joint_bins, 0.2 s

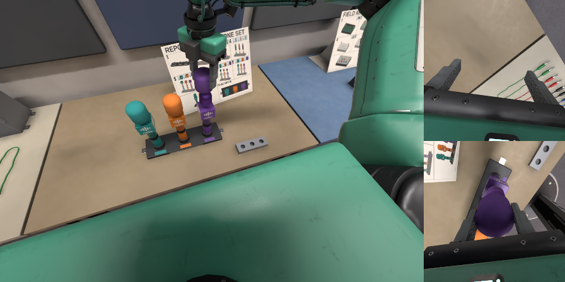R joints 116 35 -96 114 -67 90 132, 477 -108 296, -1 0 -100, -81 -58 1, 56. L joints 100 80 -76 113 -78 111 -107, 448 460 296, -1 0 -100, -60 80 1, 110. Torso joints 592. Base. Camera 118 -19 566, 48 -15 -86, -30 -95 0

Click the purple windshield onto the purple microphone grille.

125 130 126 131 123 125 129 108 128 128 128 128 128 128 128 255 128 128 128 128
